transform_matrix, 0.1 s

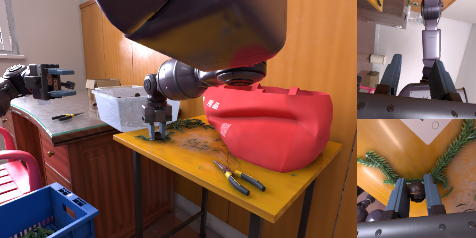R 773 -247 24, 1 1 -100, 38 -93 0, 25. L 622 -24 210, -35 -94 0, 1 0 100, 44. Camera 38 -335 266, 97 2 -24, 2 -100 2
right matrix: 0.925 0.379 0.015 0.773 0.379 -0.925 0.006 -0.247 0.016 0.000 -1.000 0.024; gripper: 0.025
left matrix: 0.938 0.006 -0.347 0.622 -0.347 -0.003 -0.938 -0.024 -0.006 1.000 -0.001 0.210; gripper: 0.044

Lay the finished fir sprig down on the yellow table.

right matrix: 0.925 0.379 0.013 0.773 0.379 -0.926 0.006 -0.247 0.014 0.000 -1.000 0.022; gripper: 0.050
left matrix: 0.938 0.004 -0.347 0.622 -0.347 -0.003 -0.938 -0.025 -0.005 1.000 -0.002 0.210
